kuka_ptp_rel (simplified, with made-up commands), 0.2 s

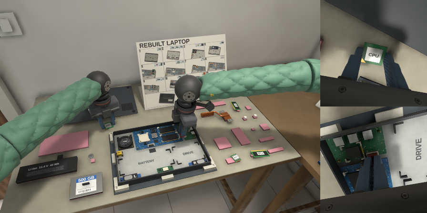R joints 100 24 -103 98 -83 79 -17, 767 31 42, 0 0 -100, -100 1 0, 4. L joints 93 43 -99 81 93 -83 -127, 912 311 12, 0 0 -100, 25 -97 0, 36. Torso joints 514. Camera 286 254 635, 72 -20 -66, -26 -97 1

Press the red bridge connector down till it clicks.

R: PTP_REL {A1 0.30, A2 0.10, A3 0.25, A4 0.17, A5 0.22, A6 0.30, A7 0.06}
R: GRIP(6.9)
L: PTP_REL {A1 0.07, A2 0.10, A3 0.01, A4 0.20, A5 -0.03, A6 0.00, A7 0.11}
L: GRIP(28.2)
